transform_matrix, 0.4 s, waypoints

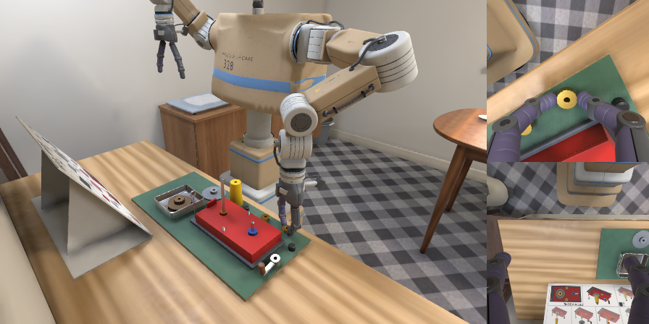R 288 -152 338, 0 0 -100, 0 100 0, 126, tips 0 -74 146, 0 74 147. L 321 416 26, 0 0 -100, 47 88 0, 21, tips 0 18 147, 0 -20 147. Base. Camera 801 765 522, -60 -65 -47, -73 68 0
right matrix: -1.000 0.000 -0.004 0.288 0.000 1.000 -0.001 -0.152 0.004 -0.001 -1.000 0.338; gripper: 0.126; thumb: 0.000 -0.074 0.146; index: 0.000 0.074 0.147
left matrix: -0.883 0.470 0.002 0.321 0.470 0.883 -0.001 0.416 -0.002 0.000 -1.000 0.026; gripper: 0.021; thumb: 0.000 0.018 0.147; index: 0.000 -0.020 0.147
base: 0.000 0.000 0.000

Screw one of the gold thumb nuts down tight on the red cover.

right matrix: -1.000 0.000 -0.001 0.288 0.000 1.000 0.000 -0.153 0.001 0.000 -1.000 0.339
left matrix: -0.879 0.477 -0.004 0.321 0.477 0.879 0.003 0.416 0.005 0.000 -1.000 0.027; gripper: 0.005; thumb: 0.000 0.011 0.144; index: 0.000 -0.010 0.144
base: 0.001 0.000 0.000
